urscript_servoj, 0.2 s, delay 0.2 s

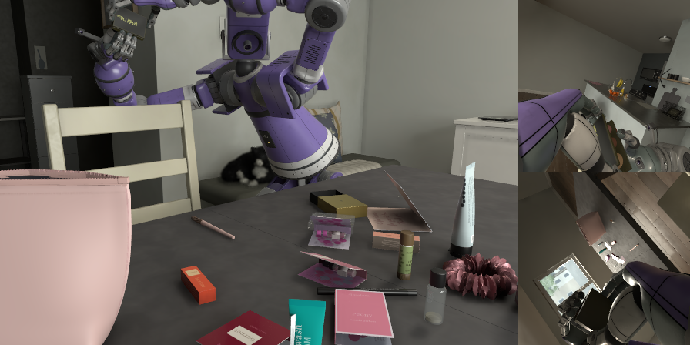R joints 103 37 -31 103 -58 53 -49, 523 -13 407, -12 79 60, 30 61 -74, 53, tips 15 12 124, 21 80 125, 4 81 125, -12 81 121. L joints 8 132 64 112 108 -24 80, 509 3 430, 10 -83 -54, -96 7 -29, 80, tips 15 1 124, 21 -94 126, 4 -94 125, -12 -95 122. Torso joints 242. Camera 963 1039 268, -63 -74 -22, -76 65 0
servoj([1.7899, 0.6462, -0.5399, 1.8000, -1.0103, 0.9267, -0.8593]) # right
rq_move(114) # right
set_thumb([0.015, 0.012, 0.124]) # right
set_index([0.021, 0.080, 0.125]) # right
set_middle([0.004, 0.081, 0.125]) # right
set_ring([-0.012, 0.081, 0.121]) # right
servoj([0.1325, 2.2958, 1.1168, 1.9610, 1.8871, -0.4203, 1.3965]) # left
rq_move(42) # left
set_thumb([0.015, 0.001, 0.124]) # left
set_index([0.021, -0.094, 0.126]) # left
set_middle([0.004, -0.094, 0.125]) # left
set_ring([-0.012, -0.095, 0.122]) # left
set_torso([0.242])

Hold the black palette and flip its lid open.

servoj([1.7905, 0.6461, -0.5404, 1.8002, -1.0106, 0.9264, -0.8582]) # right
rq_move(154) # right
set_thumb([0.015, 0.027, 0.122]) # right
set_index([0.021, 0.072, 0.124]) # right
set_middle([0.004, 0.077, 0.125]) # right
set_ring([-0.012, 0.079, 0.121]) # right
servoj([0.1251, 2.2778, 1.1318, 1.9553, 1.9147, -0.4414, 1.3631]) # left
rq_move(87) # left
set_thumb([0.016, -0.009, 0.125]) # left
set_index([0.021, -0.091, 0.126]) # left
set_middle([0.004, -0.091, 0.125]) # left
set_ring([-0.013, -0.091, 0.122]) # left
